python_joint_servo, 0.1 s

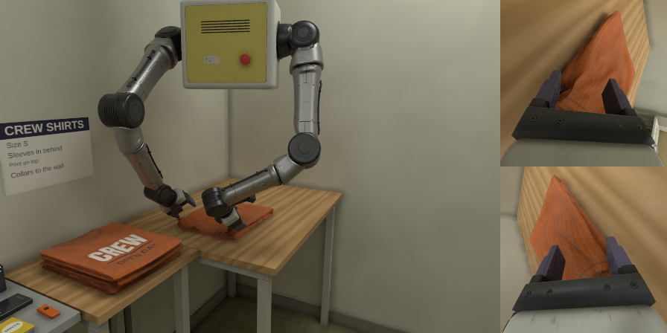R joints -22 8 -91 71 -71 -96 -9, -41 -22 853, 78 -22 -59, -59 -57 -57, 70. L joints -59 5 -4 92 -19 21 -123, 24 205 853, 78 -22 -59, 21 -79 57, 70. Torso joints 606. Base. Camera -1186 -304 1302, 96 19 -21, 20 -98 1
right.servo_j([-0.392, 0.145, -1.585, 1.236, -1.239, -1.670, -0.150])
right.gripper.move(0.070)
left.servo_j([-1.024, 0.090, -0.075, 1.611, -0.335, 0.371, -2.148])
left.gripper.move(0.070)
torso.move(0.606)
base.move(0.000, 0.000, 0.000)

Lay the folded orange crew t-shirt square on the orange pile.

right.servo_j([-0.402, 0.200, -1.575, 1.388, -1.187, -1.646, -0.233])
left.servo_j([-1.074, 0.126, -0.104, 1.738, -0.343, 0.205, -2.115])
